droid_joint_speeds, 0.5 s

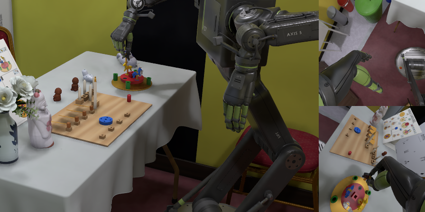R joints 84 105 -105 112 -76 45 140, 306 -451 902, -10 -7 -99, 79 60 -12, 3, tips 15 30 124, 17 52 125, 6 45 63, -10 42 56, -22 41 51. L joints 65 132 -69 136 101 -78 41, 140 430 1030, -46 -32 -83, -68 -47 56, 96, tips 15 12 123, 21 -106 124, 4 -106 125, -13 -107 122, -28 -104 102. Torso joints 451. Base. Camera 721 1685 1635, -24 -88 -41, -97 24 6

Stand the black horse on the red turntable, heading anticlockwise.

[-0.10, -0.06, -0.24, -0.24, -0.13, -0.40, 0.36, 1.00, 0.000, 0.000, 0.000, -0.002, -0.001, 0.000, 0.000, 0.000, 0.000, 0.000, 0.000, 0.000, -0.001, 0.003, -0.001, 0.00, 0.00, 0.00, 0.00, 0.00, 0.00, 0.00, 0.00, 0.000, 0.000, 0.000, 0.000, 0.000, 0.000, 0.000, 0.000, 0.000, 0.000, 0.000, 0.000, 0.000, 0.000, 0.000, -0.001, 0.000, 0.000, 0.000]
